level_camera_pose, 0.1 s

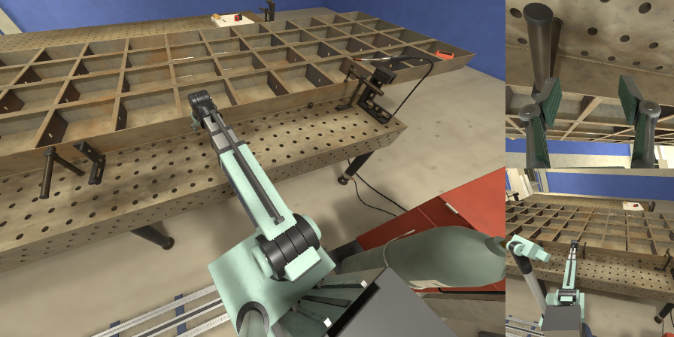R -258 567 668, -26 87 41, -80 5 -60, 60. Base. Camera 823, 0 81 58, 100 0 0
R435642417474587541420505440060 B500500500

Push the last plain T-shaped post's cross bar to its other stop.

B493473504
